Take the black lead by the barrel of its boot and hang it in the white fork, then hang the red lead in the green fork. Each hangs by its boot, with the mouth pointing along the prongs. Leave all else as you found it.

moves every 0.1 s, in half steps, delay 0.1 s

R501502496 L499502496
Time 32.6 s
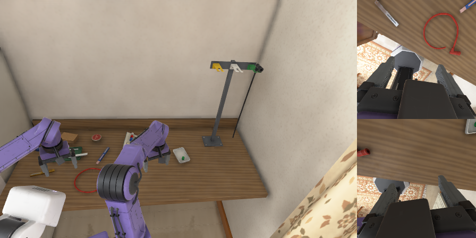C539 R493708416500600500589500546094e473630334 L397695394500600500589500546094e356654319

R501498496 L501500496
R501492496e497496524 L501494496e509502513
R501480498e497484524 L501482496e509492513
R501468498e497470524 L501470496e507478512
R501456496e495460524 L502460494e507468512
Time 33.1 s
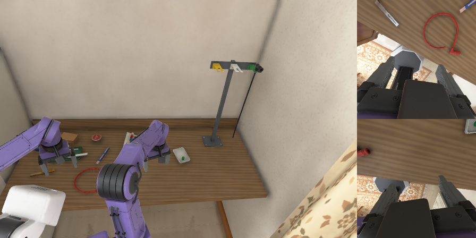C539 R493707416500600500589500546094e473629334 L397694394500600500589500546094e357653319

R501446496e496454522 L502450494e509460513
R501438496e496452520 L500440494e511456512
R501438498e498452520 L499438496e513456512
R501438498e498452520 L501442496e513456512
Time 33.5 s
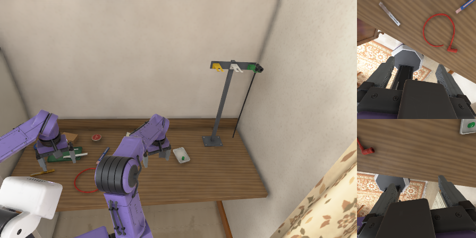C539 R493698416500600499589500546094e473621334 L398685394500600500589500546094e357645319

R501440498e498452520 L501448496e511458514
R501444498e498452522 L501452496e509460513
R501444498e498452520 L499452496e509460513
R501444496e498452520 L499450496e509460513
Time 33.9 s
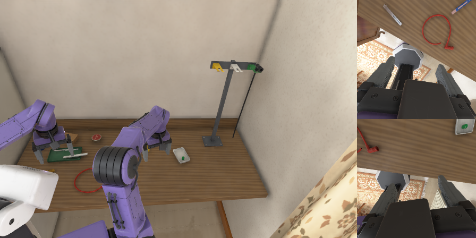C539 R493689416500600499589500546094e473612334 L398675394500600500589500546094e357635319

R501444496e498452520 L500450494e509460513
R501446496e498452522 L502452494e508462515
R501444498e498452520 L502452494e508460515
R501444498e498452522 L501452496e508460515
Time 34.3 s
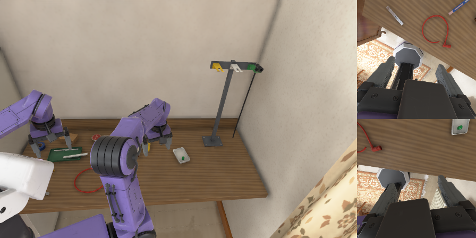C539 R493680416500600499589500546094e473603334 L397666394500600500589500546094e357626319

R501442498e498450522 L501450496e509460513
R501442498e498450522 L501450496e508460515
R501440496e498450522 L500448494e509458513
R501442496e500450523 L500450494e509458513
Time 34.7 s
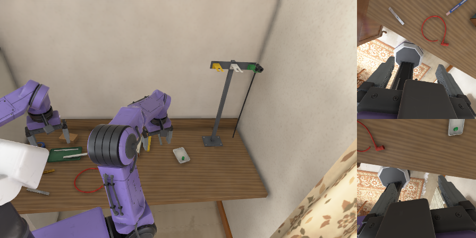C539 R492671416500600499589500546094e473594334 L398657394500600500589500546094e357617319

R501442496e500450523 L500450494e509458513
R501442496e500450523 L501450496e510460515
R501440498e498450522 L501448496e510460515
R502440499e498450522 L501448496e510460515
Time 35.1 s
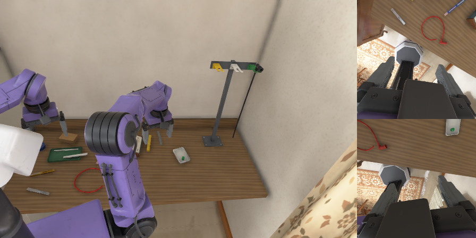C539 R493662416500600499589500546094e473584334 L397648394500600500589500546094e357608319

R501438498e498450522 L502448494e511458514
R501440496e500450523 L500450494e511458514
R501446496e500452523 L500454494e508460515
R501454496e499452525 L499462496e506464516
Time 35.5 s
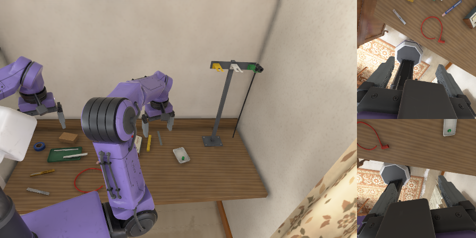C539 R493652416500600499589500546094e473575334 L398638394500600500589500546094e357598319

R501464498e497464526 L501474496e505476518
R501476498e497480526 L501486496e508490517
hold
hold
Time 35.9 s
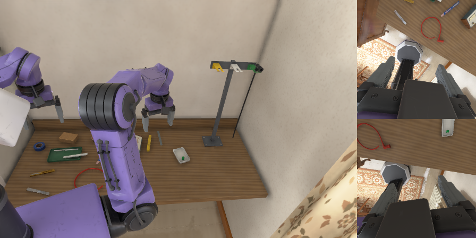C539 R493646416500600499589500546094e473567334 L398633394500600500589500545094e356591319

hold
R502496499
R514478515510506493500
R539436553530520477500e484506518
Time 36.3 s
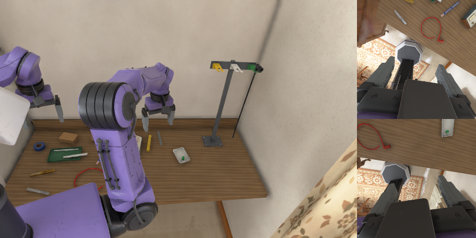C539 R493646416500600500589500546094e473567334 L397633394500600500589500546094e356591319

R564368602556540458500e473508513
R579290636585554445500e466510511
R574222640608558444500e457512506
R551194617615550450500e455512506
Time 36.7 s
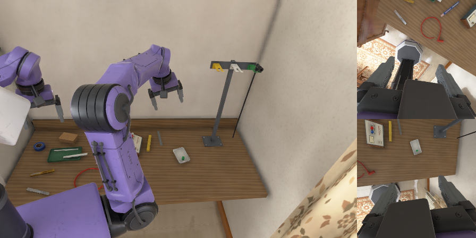C539 R503622434527592529593467519094e470568333 L398633394500600500589500546094e356591319

R521222577602536463500e460512509
R505302539571522477500e470510516
R498398514539510488500e481508524
R501464504
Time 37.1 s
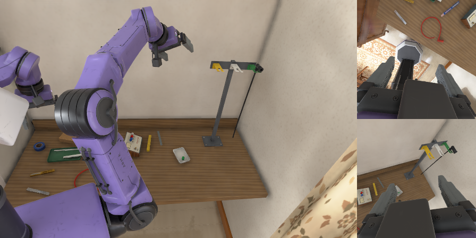C539 R507579447552559562584451476094e464569329 L397632394500600500589500546094e356591319

hold
hold
hold
hold
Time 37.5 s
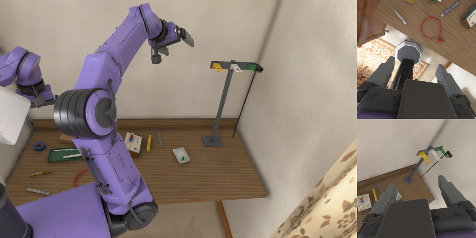C539 R508577448553556564583450474094e464569329 L398633394500600500589500546094e356591319

hold
R500502494
R502504492
hold
